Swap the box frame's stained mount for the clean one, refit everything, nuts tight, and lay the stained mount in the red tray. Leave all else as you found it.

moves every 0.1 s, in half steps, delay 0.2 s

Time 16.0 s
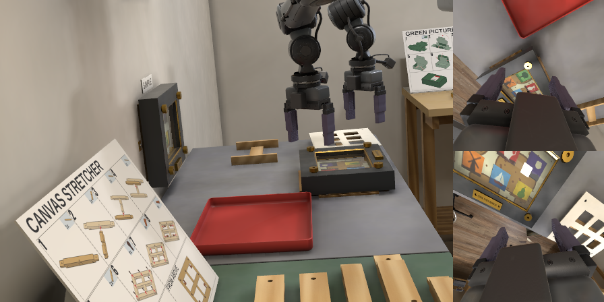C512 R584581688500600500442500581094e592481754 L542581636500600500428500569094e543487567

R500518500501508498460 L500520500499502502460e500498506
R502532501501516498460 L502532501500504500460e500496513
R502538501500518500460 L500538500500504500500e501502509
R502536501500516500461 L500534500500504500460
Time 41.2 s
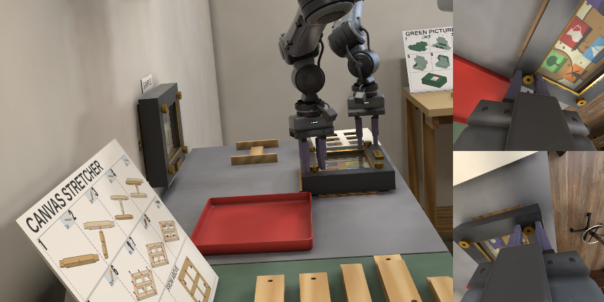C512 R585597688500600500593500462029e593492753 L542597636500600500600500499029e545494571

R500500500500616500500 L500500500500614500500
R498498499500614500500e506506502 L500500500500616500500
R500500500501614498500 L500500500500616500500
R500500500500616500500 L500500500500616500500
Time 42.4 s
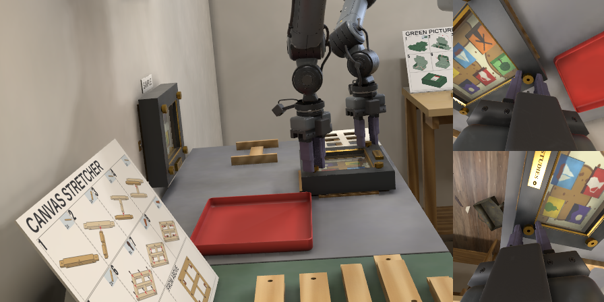C512 R585597688501600500401501487029e599497755 L542597636500600500413500451029e544477581

R500500500500616500500 L500500500500614500500e501498498
R500500500500616500500 L499500502500614500500e501500498
R500500500501616498500 L500500500500616500500e499504496
R502498501501616498500 L500498500500616500500e501490503
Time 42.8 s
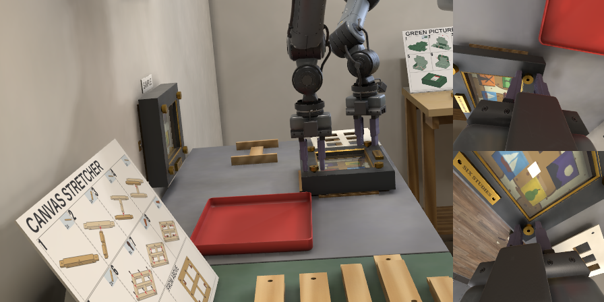C512 R585597688500600500435500576029e600499755 L542597636500600500411500545029e544477581

R498498499500606500471 L498500499500608500471
R500500500500566500500 L500500500500566500500
R500500500500524500500 L502500501500522500500
hold
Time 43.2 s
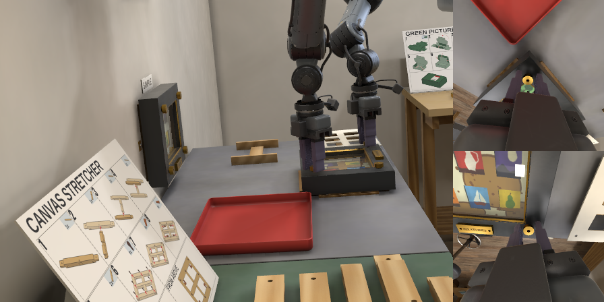C512 R585597688500600500490500599029e602501755 L542597636500600500453500588029e545474584

hold
L500500500500500500500
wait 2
R500500500500452500500 L500500500500452500500
R500500500500402500500 L500500500500402500500
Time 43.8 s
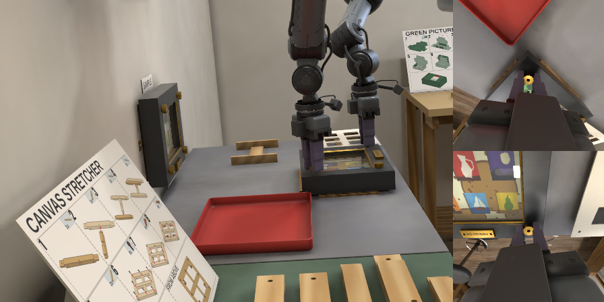C512 R585597688500600499492501600020e602501755 L542597636500600500455500589021e545474584

R500500500500386500500 L500500500500386500500
R500500500500386500500e490490499 L500500500500386500500
R500500500500384500500 L499500502500386500500
R500500500500384500500 L499500502500384500500
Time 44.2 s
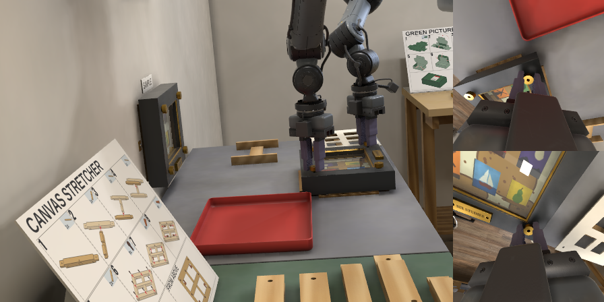C512 R585597688501600500430501572020e600500755 L542597636500600500408500540021e544482578

R500500500499384502500e494490500 L499500502502384501500
R500500500500386500500 L499500502502386501500
R500500500500386500500 L497500501500386500500
R500500500500384500500 L497498501500384500500
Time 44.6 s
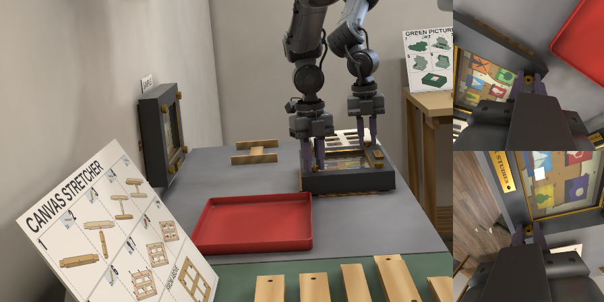C512 R585597688500600500400500492020e598498754 L542597636500600500411500455021e544491573

R500500500500384500500e493490502 L499498502502384501500
R500500500498384499500 L500498500502384501500
R500500500500384500500 L498498499500386500500e507524492
R500500500500384500500 L498498499500386500500e502508501
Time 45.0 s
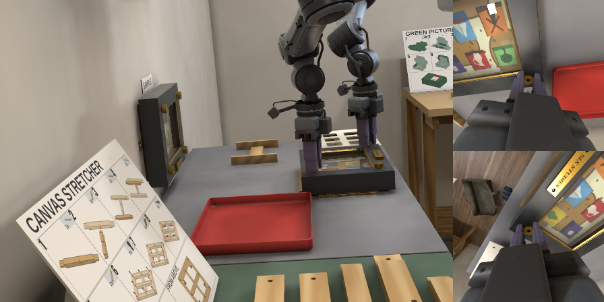C512 R585597688500600500442500419020e597496754 L542597636500600500477500403021e546499569

R500500500500384500500 L498498499500384500500e500500500
R500500500498386499500 L498498499500384500500e501502498
R500500500498384499500 L498498499500384500500e499496497
R500500500500384500500 L498498499500384500500e498496499
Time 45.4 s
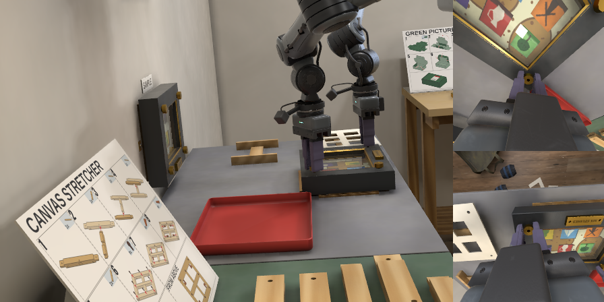C512 R585597688500600500526500403020e595494754 L542597636500600500560500420021e546500569

R500500500500386500500 L498498499500386500500e498496499
R500500500498384499500 L500498500500384500500e499494497
R500500500500384500500 L500498500500384500500e501500498
R500500500500386500500 L500498500500386500500e500498500
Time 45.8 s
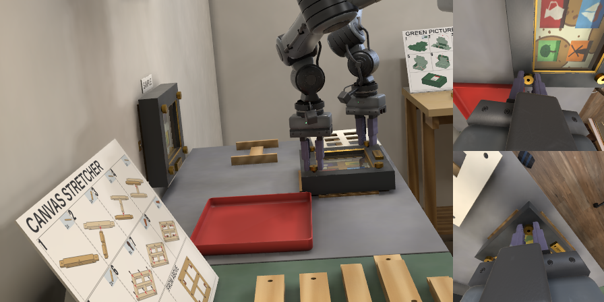C512 R585597688500600500591500457020e594493753 L542597636500600500600500495021e546500569

R500500500500384500500 L500500500500386500500e501502498
R500500500500392500500 L500500500500392500500e499500502
R500496500500434500500 L500498500500432500500
R500494500500476500500 L500494500
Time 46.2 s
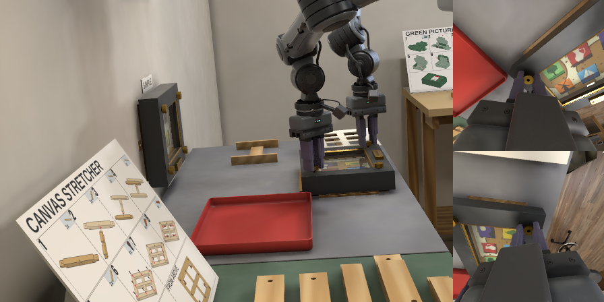C512 R585597688500600500591500542020e592490753 L542597636500600500569500573021e546500569

R500494500 L500494500
R498494499 L500494500500500500500
hold
hold
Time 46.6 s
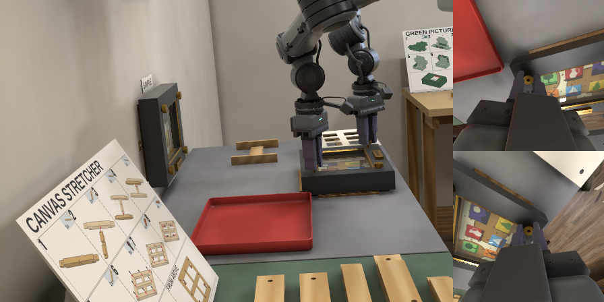C512 R585596688500600500581500559020e592490753 L542596636500600500553500585021e546499569

hold
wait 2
R497488503500508500500 L501488498500508500500
R492478506500518500500 L502478494500520500500
R477482514500536500500 L504482489500544500500e491470489
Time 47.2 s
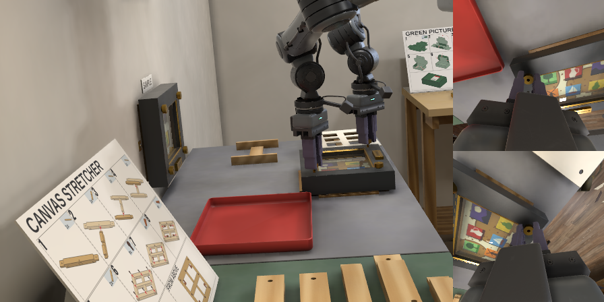C512 R585595688500600500582500557020e592489753 L542595636500600500555500583021e546499568

R462492521500558500500 L508492482500568500500
R452498527500576500500e508490507 L507496477500586500500
R447498529500584500500e506490506 L508498473500598500500
R445500533500588500500e508492507 L509500471500604500500
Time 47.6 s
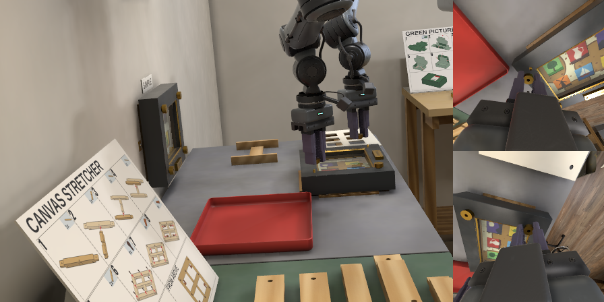C512 R578592692500600500598500519020e594486755 L544592632500600500587500549021e544493566

R445500533500588500500 L511500472498604499500
R446500531500588500500 L511500472500604500500
R444500531500590500500 L508500473500604500500e495466490
R444500531500590500500 L509500471500604500500e495464494
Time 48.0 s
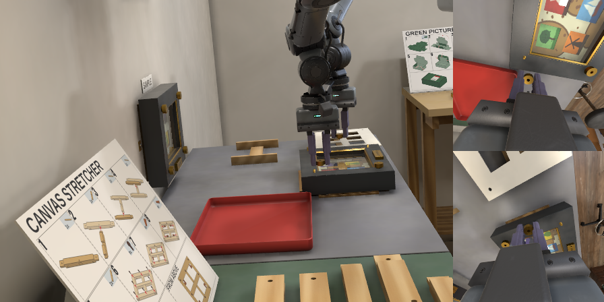C512 R565592700500600500589499454020e595486756 L546592626500600500596500472021e542486562

R445500533502588501500 L510498474500604500500e496462492
R446500531502588501500 L510500474500604500500e497468495
R447502529500586500500 L508502473500602500500e498468499
R451512529499578502500 L508512475500592500500e500494487
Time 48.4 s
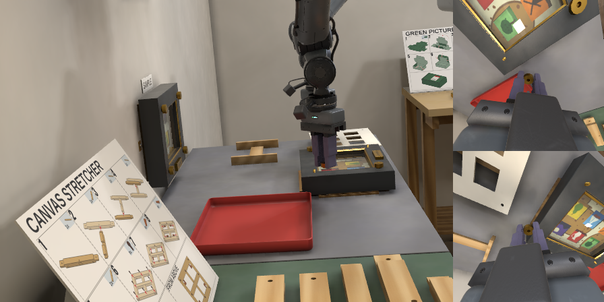C512 R553592706501600500540500408020e594486755 L548592620500600500548500412021e542479561

R459524523501564503500 L509524480500576500500e502522482
R477550514502540501500 L506550487500548500500e504550487
R490568505500518500500 L502568494500522500500e507562498
R499566504500506500500 L501566498
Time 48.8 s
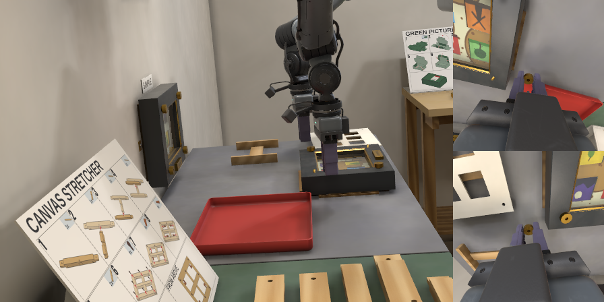C512 R545598711500600500494500400020e592490753 L549598616500600500494500400021e542482558

R500550500 L500552500
R500534500 L497536501
R500522500500500500514 L500522500499502502513
R499512502 L502510501
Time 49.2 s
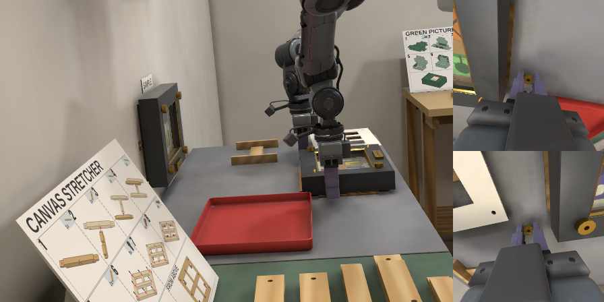C512 R544610711500600500491500400020e589496750 L549610616500600500492500400021e543491560

R500504500
L498500499
hold
hold
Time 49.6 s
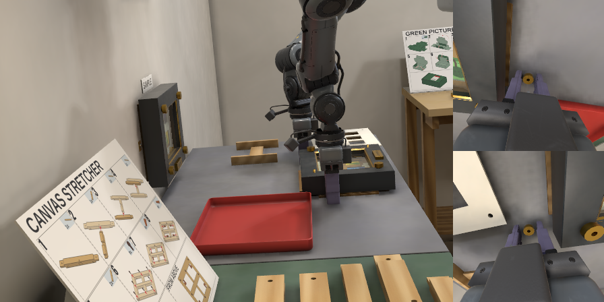C512 R545612712500600500491500400034e589497749 L549611616499600500490500400034e544492561

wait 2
R500482500 L500482500
R500460500 L500462500
R497434501 L499438502
R500422500500504500500 L502422501501502498500
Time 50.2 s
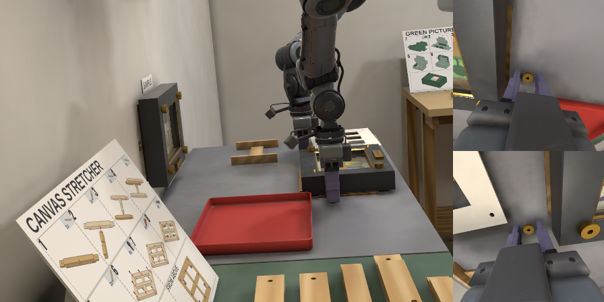C512 R545607712500600500491500400034e590495750 L549607616499600500490500400034e543490560

R499428496500522500500e510464516 L508428502501514498500
R502446488500544500500 L515444507500530500500
R504464482500572500500 L525464514500548500500e497464522
R504478480499592497500 L531478520500564500500e498470533
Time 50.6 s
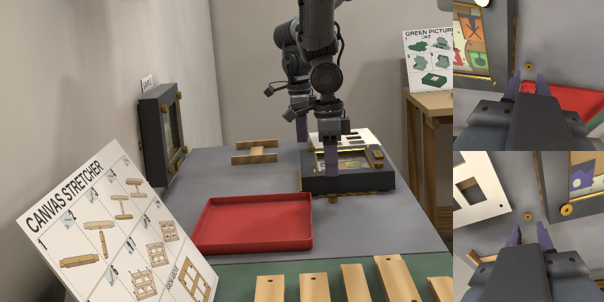C512 R545592710500600500474500403034e593488754 L551592616500600500479500402034e542479557

R503490478499602497500 L536490520500572500500e500476540
R503496476500606500500 L536496518500572500500
R504500474500608500500 L536498520500572500500
R503500476500608500500 L538500520500574500500
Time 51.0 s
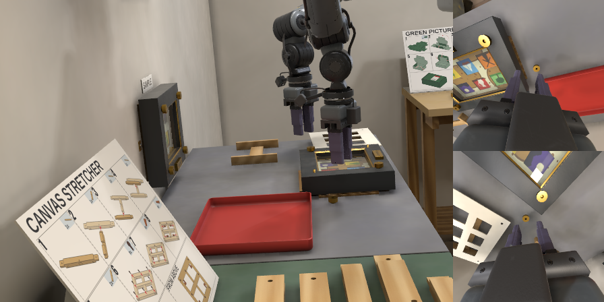C512 R545589706500600500415500447034e592489753 L558589621500600500434500425034e541474565

R503500478500608500500 L535500522500572500500
R505500478501608498500e490510491 L536500520500572500500
R503500476500608500500e488508490 L536500520500572500500
R502500475500608500500 L534500519500572500500
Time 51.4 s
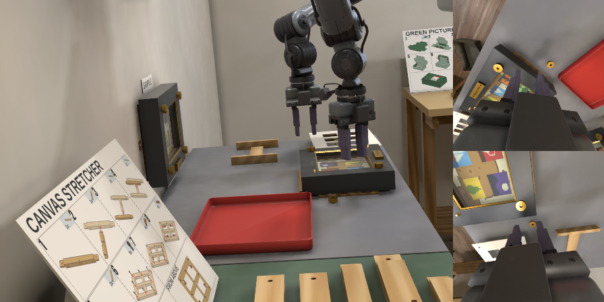C512 R546589701500600500403500526034e591493751 L566589625500600500404500472034e542471574

R505500477500608500500e488504490 L536500520500574500500
R503500476500606500500e487498489 L536500520500574500500e511504533
R501500477500604500500e487500489 L534500519500570500500e507514525
R504500480500598500500e488496492 L532500517500564500500e503524516
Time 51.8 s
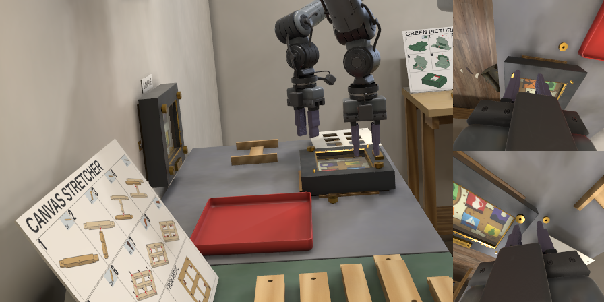C512 R547589695500600500452500588034e588494749 L574589629500600500404499527034e544470583

R503500484500574500500e490498493 L525500514500550500500e504518514
R502500488500550500500e493498496 L516500509500534500500e504506514
R500500494498526499500e497500497 L506500506500518500500
hold
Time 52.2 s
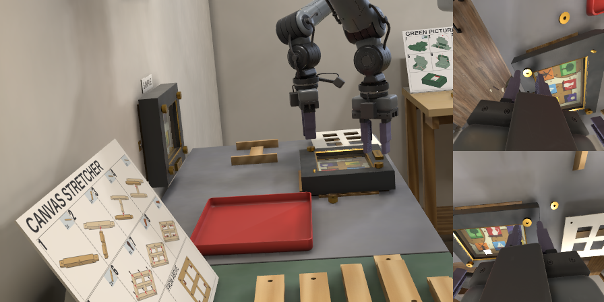C512 R547589692500600500508500600034e586494747 L580589632500600500421499562034e545473586

R499500502500502500500 L500500500
hold
hold
hold
hold
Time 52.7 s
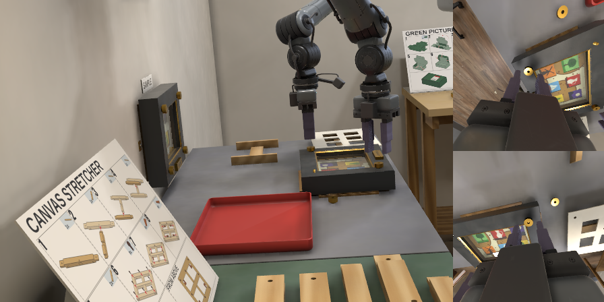C512 R547589691500600500512500599034e586494747 L580589633500600500423500564034e545473587

R500504500 L500504500500516500500e497518489
R500508500500502500500e502504501 L500506500500536500500e497522491
R503512499500506500500 L500512500500560500500
R502514501500508500500 L499516502500580500500e501512503
R502518501500508500500 L500518500500590500500e503510505
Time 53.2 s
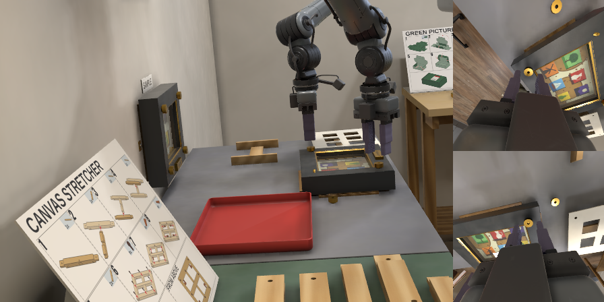C512 R547590691500600500514500599034e586495747 L580591633500600500442500582034e545475586

R501518498500508500500e501508498 L500516500500588500500e505498516
R500514500500506500500 L500514500500568500500
R499514502500504500500 L500514500500546500500
R500520500 L500518500500524500500e503512505
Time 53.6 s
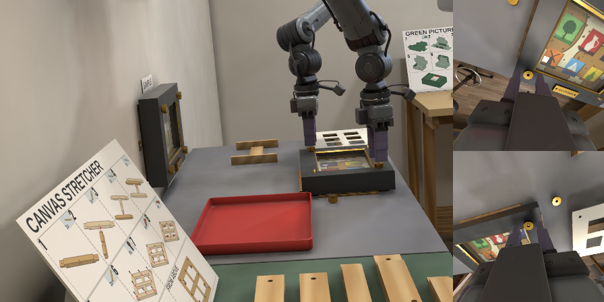C512 R548594692500600500519500598034e586496747 L580594633500600500500500600034e546476588

R501522498500500500466 L500522500500508500466e501524498
R500514500 L500516500500500500500e499520496
R501506503 Le501510498
hold
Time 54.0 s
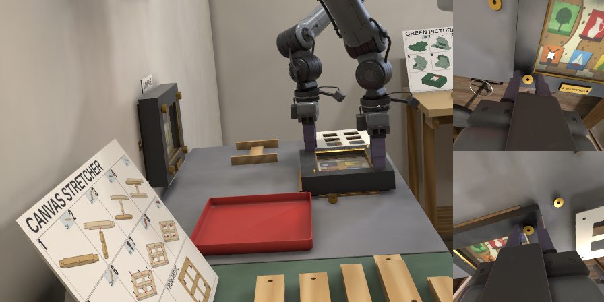C512 R548598691500600500520500598034e586498746 L580598633500600500511500599030e546479589

R500500500
hold
hold
hold
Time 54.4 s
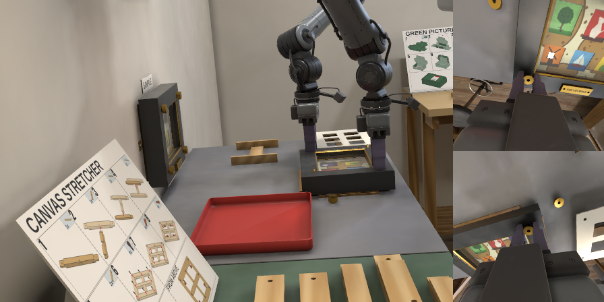C512 R548598691500600500520500598021e586498746 L580598633500600500511500599021e546479589

R499500502500452500500 L500498500500452500500
R499500502500404500500 L500498500500402500500
R499500502500386500500 L500498500500384500500
R500500500500384500500e487480496 L500498500500386500500
R500500500500384500500 L500498500500386500500
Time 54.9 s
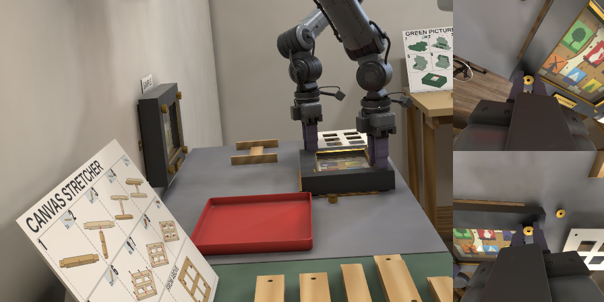C512 R548598691500600500464501593021e585497746 L580598633500600500454500589021e545485584

R500500500500384500500 L500498500500384500500
R500500500500384500500 L500498500500384500500
R500498500500384500500e489480496 L500498500500384500500
R500498500500384500500 L500498500500386500500
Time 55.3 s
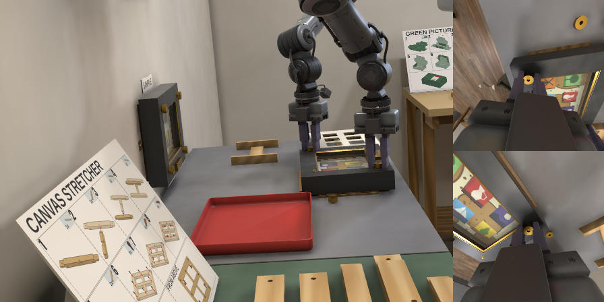C512 R548598692501600500405501532021e583493745 L580598633500600500402500522021e546494578

R500498500500384500500e489478496 L502498501500386500500
R500498500500384500500 L502498501500384500500e505526483
R500498500500384500500 L500498500502384501500e502506494
R502498501500384500500 L500498500502384501500e499500496
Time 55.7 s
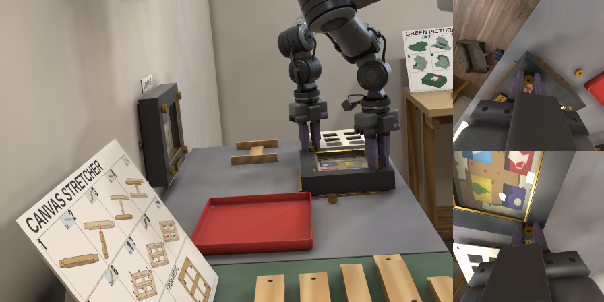C512 R547598692501600500415501448021e580488744 L580598633500600500420500439021e547501574

R502498501500386500500 L500498500500386500500e497494501
R502498501500386500500 L502498501501384498500e501500498
R502498501498384499500 L502498501501384498500e499498497
R502498501498384499500 L502498501500384500500e501504498
